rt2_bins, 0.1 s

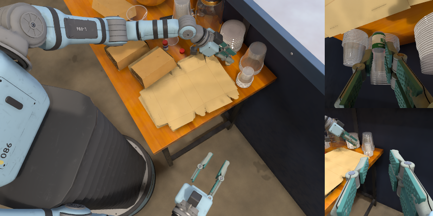R 529 71 192, 34 93 -14, 94 -35 0, 36. L 524 508 82, 70 11 -71, -18 98 -2, 20. Camera 476 -54 860, -18 35 -92, 96 24 -10

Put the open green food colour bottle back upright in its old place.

0 128 128 128 128 128 128 180 128 130 124 128 128 129 254
